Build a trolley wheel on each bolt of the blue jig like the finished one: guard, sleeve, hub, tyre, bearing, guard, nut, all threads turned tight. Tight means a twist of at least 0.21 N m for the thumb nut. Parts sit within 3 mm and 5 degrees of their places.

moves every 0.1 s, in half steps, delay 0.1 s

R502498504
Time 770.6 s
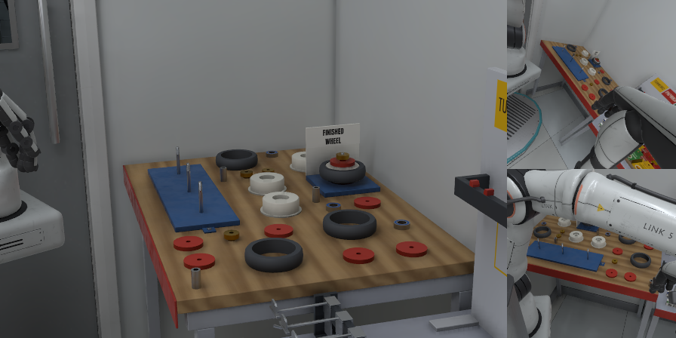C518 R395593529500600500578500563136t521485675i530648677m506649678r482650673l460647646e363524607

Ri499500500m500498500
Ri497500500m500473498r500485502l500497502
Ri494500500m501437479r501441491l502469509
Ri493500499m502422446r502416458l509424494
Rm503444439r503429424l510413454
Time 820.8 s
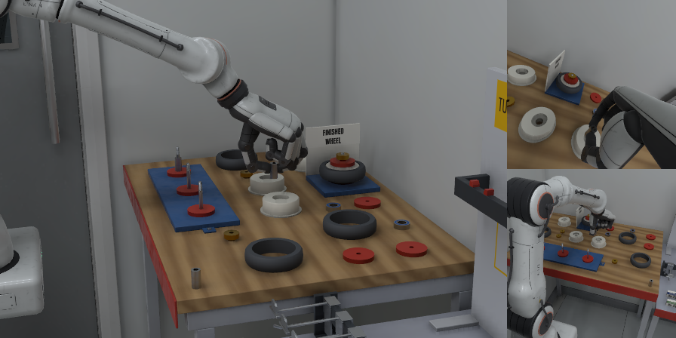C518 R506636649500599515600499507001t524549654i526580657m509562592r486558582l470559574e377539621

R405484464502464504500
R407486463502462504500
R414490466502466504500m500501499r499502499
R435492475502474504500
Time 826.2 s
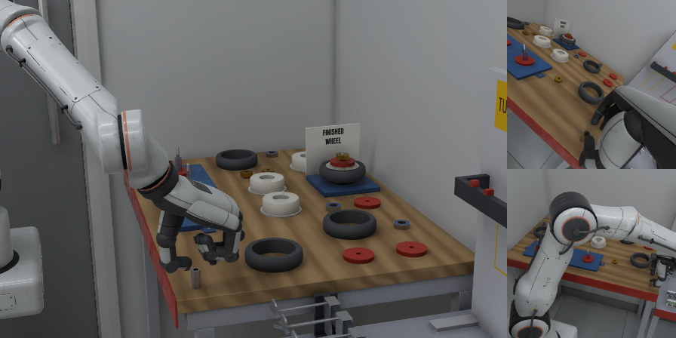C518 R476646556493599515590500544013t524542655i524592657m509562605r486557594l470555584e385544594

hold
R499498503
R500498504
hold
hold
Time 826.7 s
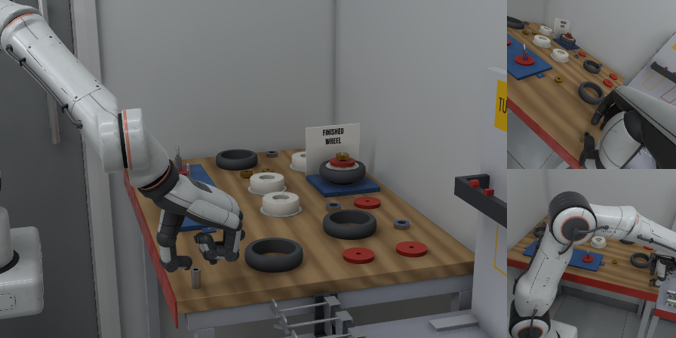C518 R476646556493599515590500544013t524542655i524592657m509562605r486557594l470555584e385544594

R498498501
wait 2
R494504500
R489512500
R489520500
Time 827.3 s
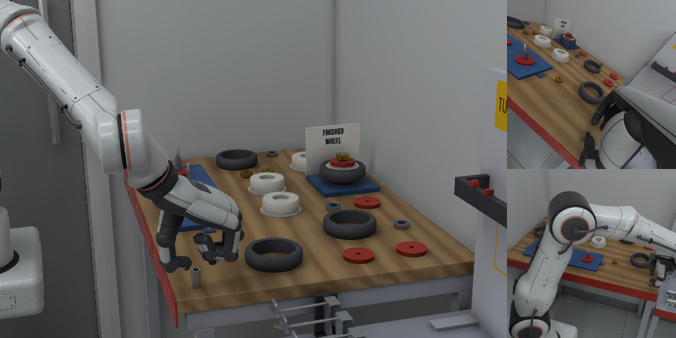C518 R475647556493599515590500544013t524542655i524592657m509562605r486557594l470555584e384544594

R496524500
R498524501
R499518503
R499508503
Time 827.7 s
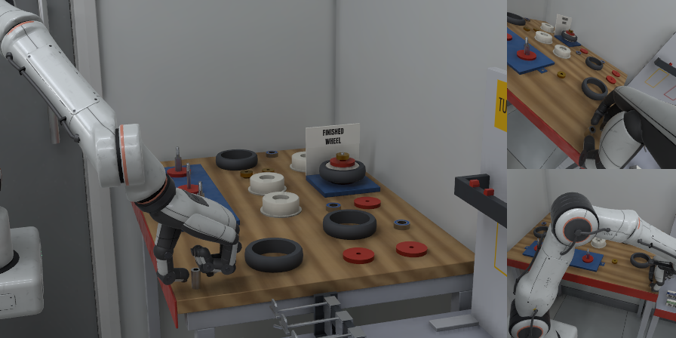C518 R474652556493599515590500544013t524542655i524592657m509562605r486557594l470555584e385545593

R500502500
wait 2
Rt500503500i500497500
Rt500505500i500495500
Ri501495500
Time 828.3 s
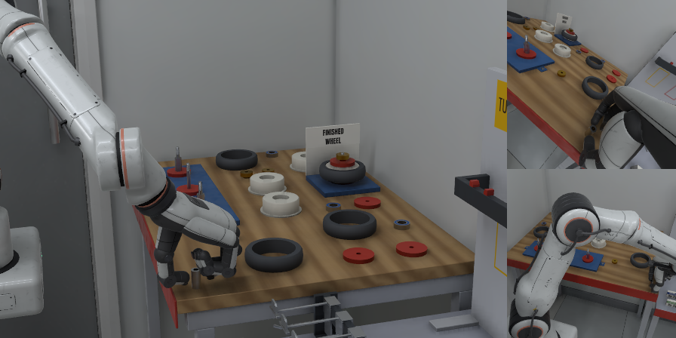C518 R475653556493599515590500544013t524543655i524591657m509562605r486557594l470555584e386545592

Rt500503500i501494500
Rt500502500i501494500
Rt500502500i500494500
Rt500503500i500494500
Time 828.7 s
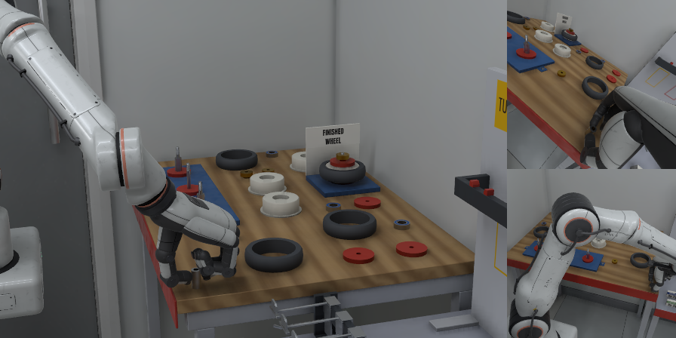C518 R475653556493599515590500544005t524547655i526584657m509562605r486557594l470555584e386545592

Rt500499500i500498499
Rt501502498i501497497m500500498r500501498l500500499
Rt501505497i501495496m500499495r500500496l500500496
R499496503t501507497r500500496l501500496
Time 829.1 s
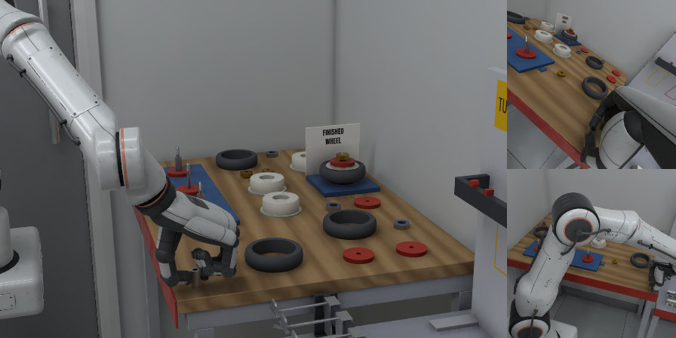C518 R475653556493599515590500544003t524547655i526581657m509562605r486557593l470556584e386545593

R498478510i501494498m500500495r500500496l501501496
R497460523500498500500m500500495r500500496l501501496
R494448552498494501500t501506498r500500496
R493448583500492500500m500500496r499501496l500501497
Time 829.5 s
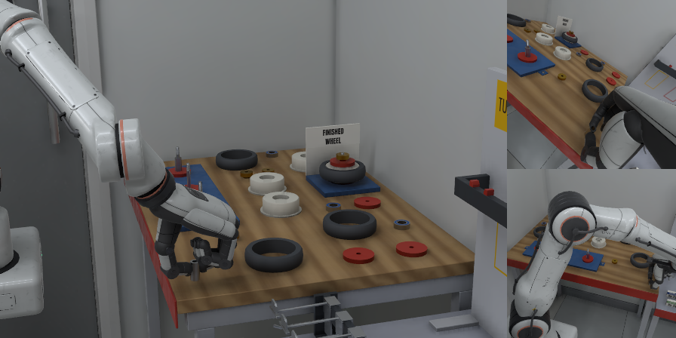C518 R474649558493599514590500544001t524549654i526580656m509561598r486557588l470556579e384544595

R489452600500492500500m500500496r499501496l500501497
R489458604500492500500
R490464606501490502500m500501496r500501496l500501497
R491468608503490501500
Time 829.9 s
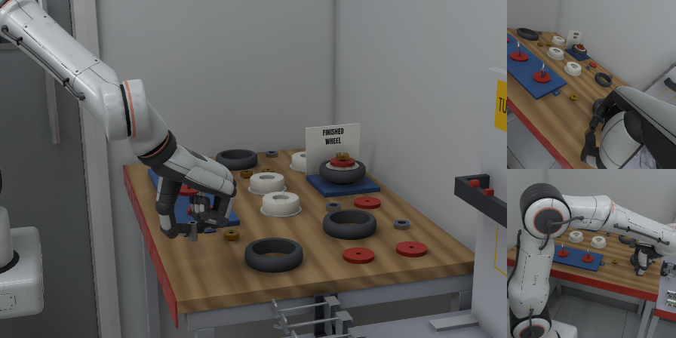C518 R472639578493599513587500550001t524549654i526580656m509561593r486558583l470558575e374539607

R489470609503492501500
R489472609503492501500m500502498r500502499l500501499
R489476609502490499500
R489478609502490499500
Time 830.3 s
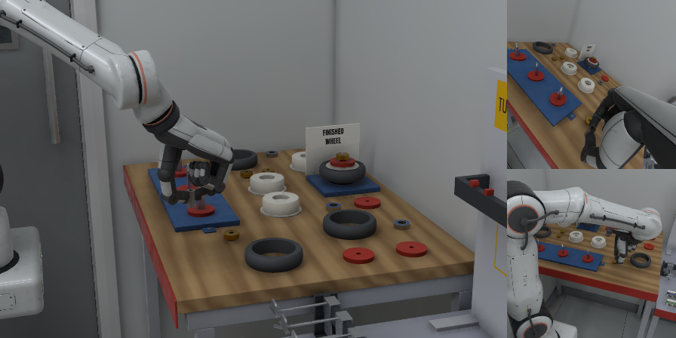C518 R470632602491599512583501555002t524549654i526580656m509563590r486559580l469559573e364537616

R490480610503490501500r499502499
R491482610504492500500
R490484610504492498500
R490486610502490499500
